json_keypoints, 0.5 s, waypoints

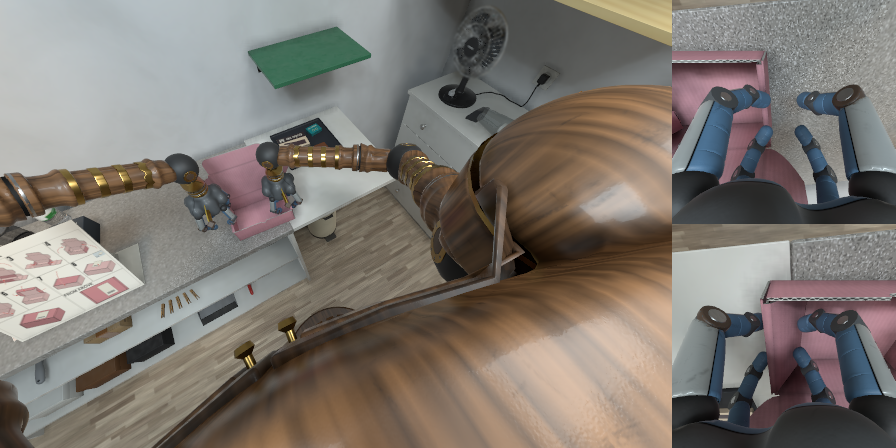R 665 -111 49, 8 2 -100, 76 65 7, 56, tips 0 -43 179, 38 0 179, 1 32 179, -44 0 178. L 685 135 97, 6 6 -100, -65 76 1, 56, tips 0 37 179, 38 0 179, 0 -38 179, -37 0 178. Base. Camera 91 -33 848, 40 -24 -88, -51 -86 0
{"right": {"points": [655.8, -113.0, 168.6, 636.2, -135.5, 46.3, 693.8, -86.1, 51.6], "thumb": [0.0, -43.2, 178.6], "index": [38.0, 0.3, 178.6], "middle": [0.6, 32.4, 178.8], "ring": [-44.4, -0.1, 178.3]}, "left": {"points": [677.6, 128.0, 216.5, 660.3, 164.4, 97.2, 710.1, 106.5, 96.7], "thumb": [0.0, 37.5, 178.6], "index": [37.9, -0.4, 178.9], "middle": [-0.3, -38.4, 178.9], "ring": [-37.1, 0.0, 178.3]}, "base": [0.0, 0.0, 0.000]}

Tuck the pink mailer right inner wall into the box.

{"right": {"points": [658.2, -96.6, 154.8, 641.2, -134.6, 37.6, 690.8, -92.9, 34.9], "thumb": [0.0, -38.6, 177.0], "index": [31.2, -0.4, 176.0], "middle": [-0.4, 25.5, 175.8], "ring": [-38.6, -0.2, 177.0]}, "left": {"points": [675.3, 126.8, 205.6, 659.5, 165.4, 86.7, 709.5, 107.5, 85.9], "thumb": [0.0, 37.3, 179.0], "index": [61.9, -0.4, 184.9], "middle": [-0.2, -38.4, 178.8]}}
